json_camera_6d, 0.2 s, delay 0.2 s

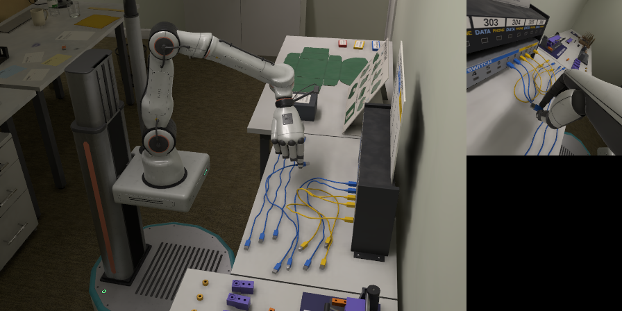R 229 20 1843, 20 82 53, -5 55 -83, 1, tips 20 49 177, 23 78 178, 9 65 89, -14 60 80, -31 59 73. Base. Camera 1144, -3 -83 -55
{"arm": {"position": [0.229, 0.020, 1.843], "rotation": [0.979, -0.136, -0.150, -0.051, 0.553, -0.832], "gripper": 0.001, "thumb": [0.020, 0.049, 0.177], "index": [0.023, 0.078, 0.178], "middle": [0.009, 0.065, 0.089], "ring": [-0.014, 0.060, 0.080], "little": [-0.031, 0.059, 0.073]}, "base": [0.000, 0.000, 0.000]}

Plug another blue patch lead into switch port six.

{"arm": {"position": [0.296, 0.052, 1.807], "rotation": [0.953, -0.048, -0.300, -0.227, 0.545, -0.807], "gripper": 0.000, "thumb": [0.024, 0.070, 0.170], "index": [0.026, 0.060, 0.170], "middle": [0.009, 0.065, 0.089], "ring": [-0.014, 0.061, 0.080], "little": [-0.030, 0.059, 0.073]}, "base": [0.000, 0.000, 0.000]}
